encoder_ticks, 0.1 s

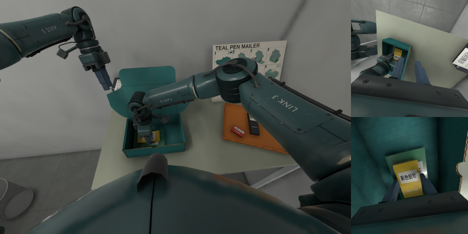R joints 85 -5 -115 70 -86 66 -15, 442 71 28, -1 -1 -100, -100 0 1, 54. L joints 98 23 -104 46 -63 100 -64, 566 205 230, -29 -14 -95, 96 3 -29, 30. Torso joints 444. Base. Head -7 50. Camera 106 -9 548, 64 -8 -76, -12 -99 0
3012,1994,738,2848,1065,2794,1880,54,3165,2304,863,2572,1332,3184,1321,30,444,0,0,2048,1970,2615

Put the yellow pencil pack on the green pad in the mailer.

3012,1997,739,2852,1064,2791,1884,69,3165,2304,863,2572,1332,3184,1320,30,444,0,0,2048,1970,2614
